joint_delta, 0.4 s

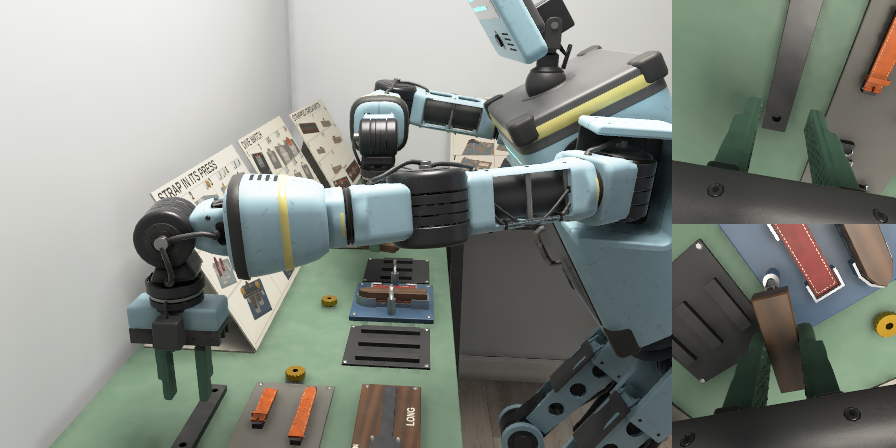R joints 128 11 -96 103 99 -84 -66, 418 17 98, 0 -1 -100, 39 92 -1, 23. L joints 122 39 -105 32 102 -87 -100, 641 509 70, -1 0 -100, -100 4 1, 35. Torso joints 395. Base. Camera 379 1186 500, 10 -95 -30, -100 -10 -2

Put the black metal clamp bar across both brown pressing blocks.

R468423495480471515356477 L498499500498500501500500 T501 B500500500
